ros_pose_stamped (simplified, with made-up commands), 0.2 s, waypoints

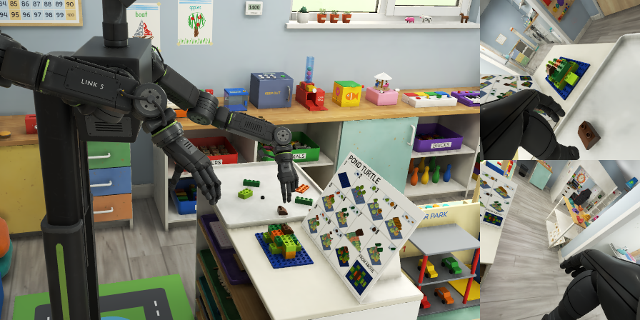R 278 -442 421, -1 0 -100, 92 -39 -1, 81, tips 13 -10 103, 18 89 104, 3 90 105, -11 90 102, -24 88 86. L 571 222 74, 13 1 -99, -7 100 0, 46, tips 13 -10 105, 20 -68 106, 6 -68 106, -8 -34 55, -18 -32 50. Base. Camera 311 -1398 910, 5 92 -40, 100 -4 5
right_pose: {position: {x: 0.2776, y: -0.4417, z: 0.4208}, orientation: {x: -0.833, y: -0.553, z: 0.003, w: 0.002}}
right_gripper: {position: 0.0806}
right_thumb: {thumb_x: 0.0126, thumb_y: -0.0104, thumb_z: 0.1033}
right_index: {index_x: 0.0177, index_y: 0.0890, index_z: 0.1043}
right_middle: {middle_x: 0.0033, middle_y: 0.0896, middle_z: 0.1053}
right_ring: {ring_x: -0.0105, ring_y: 0.0899, ring_z: 0.1022}
right_little: {little_x: -0.0236, little_y: 0.0879, little_z: 0.0857}
left_pose: {position: {x: 0.5707, y: 0.2222, z: 0.0742}, orientation: {x: -0.037, y: 0.997, z: 0.003, w: 0.067}}
left_gripper: {position: 0.0460}
left_thumb: {thumb_x: 0.0129, thumb_y: -0.0098, thumb_z: 0.1046}
left_index: {index_x: 0.0200, index_y: -0.0684, index_z: 0.1058}
left_middle: {middle_x: 0.0056, middle_y: -0.0684, middle_z: 0.1057}
left_ring: {ring_x: -0.0082, ring_y: -0.0339, ring_z: 0.0551}
left_little: {little_x: -0.0181, little_y: -0.0324, little_z: 0.0496}
base: {forward: 0.0000, left: 0.0000, turn_left: 0.000}

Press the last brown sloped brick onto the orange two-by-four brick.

right_pose: {position: {x: 0.2777, y: -0.4418, z: 0.4208}, orientation: {x: -0.833, y: -0.553, z: 0.003, w: 0.001}}
right_thumb: {thumb_x: 0.0125, thumb_y: -0.0103, thumb_z: 0.1033}
left_pose: {position: {x: 0.5638, y: 0.2218, z: 0.0529}, orientation: {x: -0.041, y: 0.997, z: 0.002, w: 0.071}}
left_gripper: {position: 0.0458}
left_thumb: {thumb_x: 0.0131, thumb_y: -0.0091, thumb_z: 0.1046}
left_index: {index_x: 0.0200, index_y: -0.0690, index_z: 0.1058}
left_middle: {middle_x: 0.0056, middle_y: -0.0691, middle_z: 0.1057}
left_ring: {ring_x: -0.0082, ring_y: -0.0339, ring_z: 0.0546}
left_little: {little_x: -0.0179, little_y: -0.0324, little_z: 0.0496}
